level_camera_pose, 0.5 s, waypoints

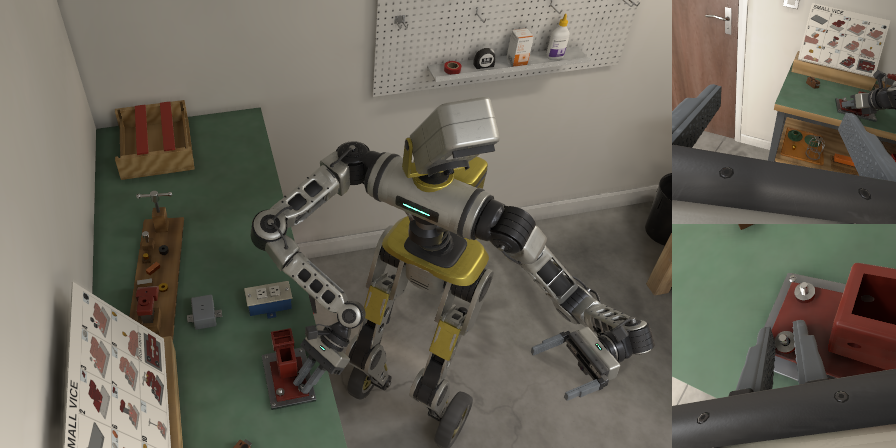R -76 1463 893, -56 64 -52, -68 0 73, 19. L 458 1247 793, -93 7 -37, -37 4 93, 110. Base. Camera 1497, 0 71 70, 100 0 0
R481866473444564448432500573019 L615812448407507463463504593110 B500500500

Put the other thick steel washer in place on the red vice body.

R481866473444564448432500573039 L614812448
